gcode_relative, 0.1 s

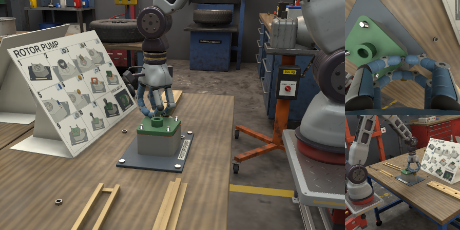R 757 -23 73, 1 0 -100, 72 -69 1, 7, tips 18 -10 130, 18 13 130, -18 5 129, -18 -6 129. Base. Camera 554 849 405, 16 -92 -34, -98 -18 1

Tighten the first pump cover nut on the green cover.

G91 G1 X-1.2 Y1.3 Z0.1 A0.0 B0.0 C-5.5 S0.0
M100 (thumb) 0.0 1.2 -1.9
M100 (index) 0.0 -1.5 -1.3
M100 (middle) 0.0 -1.2 -1.5
M100 (ring) 0.0 1.3 -1.5
